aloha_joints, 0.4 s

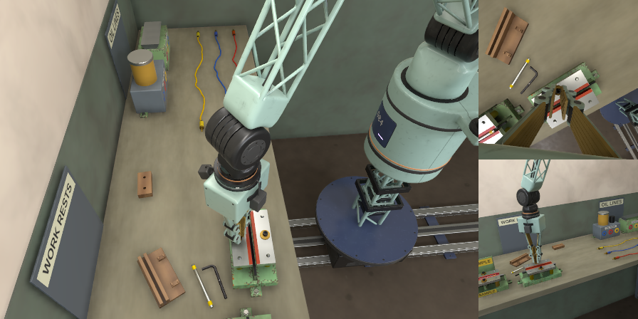R joints -31 44 106 0 30 71, 681 393 100, 0 0 -100, -64 -77 0, 11. Torso joints 220. Base. Camera 718 784 849, -7 -64 -77, -100 10 0
[-0.543, 0.771, 1.847, -0.001, 0.520, 1.242, 0.06, 0.220, 0.000, 0.000, 0.000]

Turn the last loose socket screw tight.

[-0.544, 0.771, 1.846, -0.001, 0.520, 1.251, 0.15, 0.220, 0.000, 0.000, 0.000]
